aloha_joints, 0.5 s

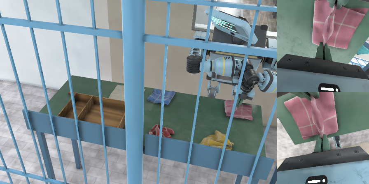R joints 127 4 -85 103 94 -97 98, 396 52 85, 5 -5 -100, 3 -100 5, 3. L joints 116 25 -73 98 90 -96 -106, 506 53 87, 0 -18 -98, -2 98 -18, 3. Torso joints 341. Base. Camera 2028 -111 1170, -78 -24 -58, -29 96 0
[2.025, 0.428, -1.270, 1.715, 1.575, -1.668, -1.845, 0.03, 2.213, 0.068, -1.479, 1.796, 1.644, -1.701, 1.704, 0.02, 0.341, 0.000, 0.000, 0.000]

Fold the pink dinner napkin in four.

[1.971, 0.519, -1.261, 1.771, 1.555, -1.630, -1.891, 0.00, 2.189, -0.019, -1.515, 1.716, 1.607, -1.688, 1.706, 0.00, 0.341, 0.000, 0.000, 0.000]
